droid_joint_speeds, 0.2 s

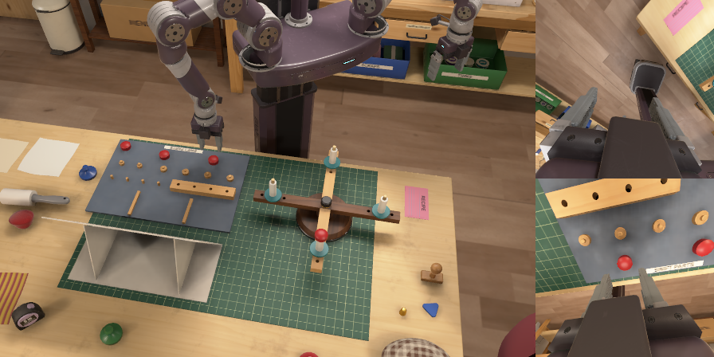R joints 86 38 50 111 -1 -19 -51, 74 -382 93, 1 2 -100, -57 -82 -2, 49. L joints 35 4 28 122 0 26 -35, 284 344 314, 0 0 -100, 0 -100 0, 94. Torso joints 949. Base. Camera 1168 -665 1311, -57 25 -78, 42 91 -1

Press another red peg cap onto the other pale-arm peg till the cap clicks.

[-0.01, 0.17, 0.03, -0.15, 0.00, -0.05, 0.01, 0.48, 0.00, 0.00, 0.00, 0.00, 0.00, 0.00, 0.00, 0.00, 0.000, 0.000, 0.000, 0.00]
